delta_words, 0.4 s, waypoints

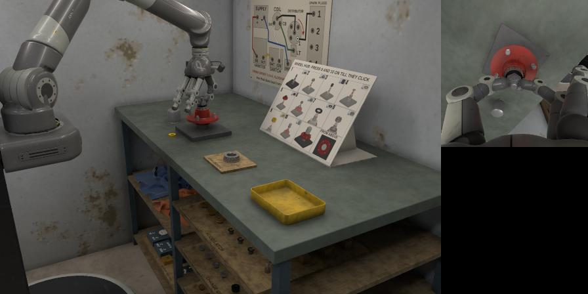R -75 364 1470, 0 100 0, -59 0 -81, 21, tips 0 -25 157, 30 116 164, 0 20 159, -30 115 165. Base. Camera 484, 0 35 94, 100 1 0

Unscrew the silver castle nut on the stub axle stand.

R right 2 ccw 48 tipleft 1 close 15t500508497i500489507m500487494r500487509 B501500500
